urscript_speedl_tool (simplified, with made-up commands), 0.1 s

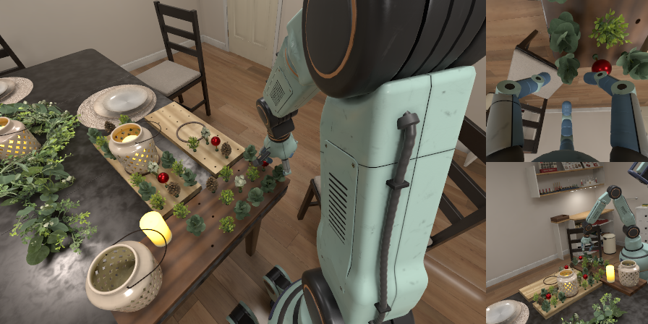R 126 548 461, 19 97 17, -22 -12 97, 60, tips 0 -38 147, 33 19 146, -33 19 146. Base. Head -42 50. Camera 676, 0 76 64, 100 0 0

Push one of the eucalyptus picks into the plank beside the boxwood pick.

speedl(in_tool([0.033, -0.004, 0.118, 0.00, 0.00, 0.00]), a=5)
rq_move(148)
set_thumb([0.000, 0.000, 0.000])
set_index([0.000, 0.000, 0.000])
set_middle([0.000, 0.000, 0.000])
set_base([0.000, 0.000, 0.00])
set_head([0.00, 0.00])
